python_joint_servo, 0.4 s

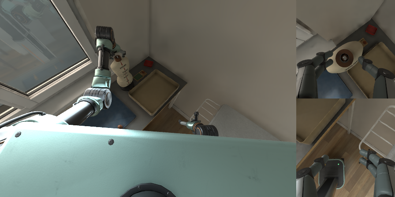R joints -42 8 132 4 -64 95, 298 -256 205, 43 0 -90, 1 -100 0, 77, tips 0 -51 146, 12 43 147, -12 43 147. L joints 40 2 76 -3 -92 98, 694 270 379, 40 8 -91, 17 -99 -1, 62, tips 0 40 145, 12 -39 146, -12 -39 146. Torso joints 916. Base. Head 4 64. Camera 117 4 896, 44 3 -90, 7 -100 0
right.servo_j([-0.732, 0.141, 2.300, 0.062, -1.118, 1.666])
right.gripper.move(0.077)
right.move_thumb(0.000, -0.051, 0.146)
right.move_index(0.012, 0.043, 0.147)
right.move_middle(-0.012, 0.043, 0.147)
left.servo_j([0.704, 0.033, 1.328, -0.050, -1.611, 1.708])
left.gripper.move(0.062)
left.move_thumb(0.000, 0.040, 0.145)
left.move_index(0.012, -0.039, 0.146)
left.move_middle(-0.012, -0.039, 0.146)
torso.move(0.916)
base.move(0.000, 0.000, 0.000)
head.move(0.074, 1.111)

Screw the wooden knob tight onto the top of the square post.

right.servo_j([-0.728, 0.142, 2.301, 0.063, -1.128, 1.666])
right.gripper.move(0.055)
right.move_thumb(0.000, -0.037, 0.146)
right.move_index(0.012, 0.034, 0.147)
right.move_middle(-0.012, 0.034, 0.147)
left.servo_j([0.466, 0.037, 1.716, -0.037, -1.689, 1.685])
left.gripper.move(0.063)
left.move_thumb(0.000, 0.041, 0.145)
left.move_index(0.012, -0.040, 0.146)
left.move_middle(-0.012, -0.040, 0.146)
